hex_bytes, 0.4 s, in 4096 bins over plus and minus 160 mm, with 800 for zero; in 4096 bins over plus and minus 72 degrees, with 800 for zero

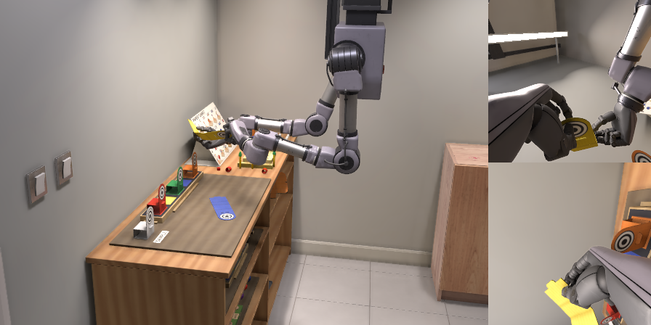R -191 603 2317, -52 -55 -65, -81 56 17, 0, tips 16 42 123, 21 54 125, 5 51 125, -12 43 56, -28 40 51. L -71 588 2200, -72 30 63, -6 87 -48, 0, tips 15 -39 108, 21 -50 109, 5 -45 63, -12 -43 56, -28 -39 51. Base. Camera 853, 0 31 95, 100 0 0

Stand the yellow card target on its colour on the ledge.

7A776C8497E776F507FFF7EA8047FF8008008008008008008008008008008008007D586F81D7BB7F572FFFC8027F67F580080D7F2800800800800800800800800800800800800
